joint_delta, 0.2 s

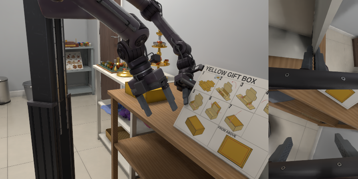R joints 60 59 -104 125 -36 -55 62, 384 -172 181, 47 2 -88, 82 -38 42, 90. L joints 50 50 -94 80 -24 23 75, 462 137 107, 11 -74 -67, -68 -55 49, 3. Torso joints 926. Base. Camera 466 -887 456, -22 93 -28, 97 23 2

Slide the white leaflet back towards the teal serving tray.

L482556499534509516476501 B500500500
